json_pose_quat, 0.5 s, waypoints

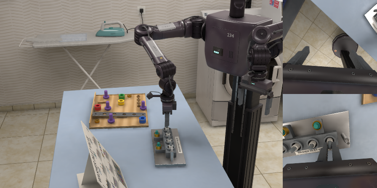R 422 -105 954, 0 0 -100, -71 -71 0, 11. L 400 346 1197, 0 0 -100, 0 -100 0, 110. Base. Camera 1603 1032 1861, -60 -68 -42, -74 67 -2
{"right": {"position": [0.422, -0.105, 0.954], "rotation": [0.000, -0.924, 0.383, 0.001], "gripper": 0.011}, "left": {"position": [0.400, 0.346, 1.197], "rotation": [0.001, 1.000, 0.000, -0.001], "gripper": 0.110}, "base": [0.000, 0.000, 0.000]}

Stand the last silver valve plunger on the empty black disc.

{"right": {"position": [0.422, -0.105, 0.941], "rotation": [0.001, -0.924, 0.382, 0.001], "gripper": 0.008}, "left": {"position": [0.401, 0.346, 1.197]}}
